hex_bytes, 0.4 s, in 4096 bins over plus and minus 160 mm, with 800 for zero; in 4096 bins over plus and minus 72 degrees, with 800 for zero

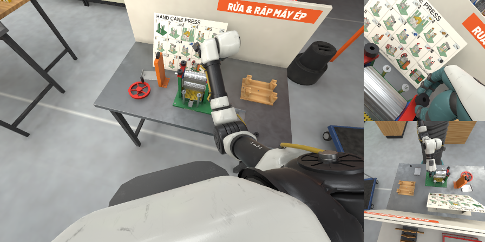R 143 519 581, 1 100 1, 5 -1 100, 19, tips 15 30 124, 24 64 125, 7 66 125, -10 43 56, -22 42 51. Base. Camera 733, 0 87 48, 100 0 0

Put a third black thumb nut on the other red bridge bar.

800800800800800800A357FE79D8037F886680280085B8048027D68357FB7F3827800800800
